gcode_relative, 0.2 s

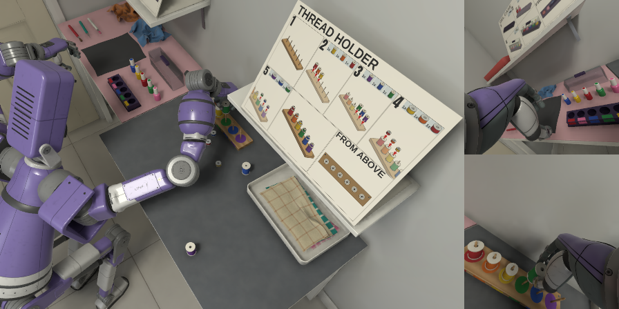R 718 -314 116, 2 -1 -100, 93 -38 3, 21, tips 15 26 124, 21 64 125, 4 61 125, -13 57 122. L 519 245 202, 34 3 -94, -94 -8 -34, 40, tips 15 -19 124, 21 -74 126, 4 -74 125, -13 -74 122. Base. Camera -9 -814 1081, 47 31 -83, 55 -84 0

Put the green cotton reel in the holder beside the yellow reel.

T1 G91 G1 X-0.1 Y0.2 Z-3.3 A0.0 B0.0 C0.0 S6.5
T2 G91 G1 X0.0 Y0.0 Z0.0 A0.0 B0.0 C0.0 S39.8
